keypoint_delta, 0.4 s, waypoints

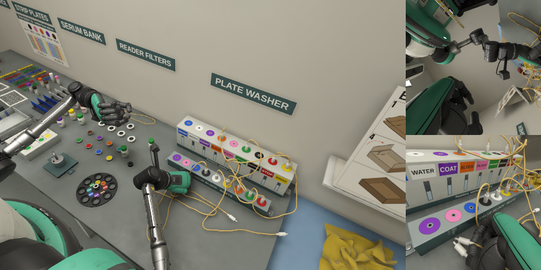R -38 755 503, -5 89 45, 100 2 8, 0, tips 18 36 106, 19 52 108, 7 44 64, -10 41 58, -22 41 52. L -195 476 563, 99 -10 4, -4 0 100, 6, tips 17 -32 106, 18 -62 108, 6 -44 74, -10 -40 66, -21 -39 59. Base. Camera 754, 5 70 71, 100 -7 0

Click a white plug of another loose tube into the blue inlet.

R504464490497510479496509482t501509496i502492495m500501500r500502497l500501499 L500500500500500496500500505t500500500i500500500m499500500r500500500l500500500 B500500500
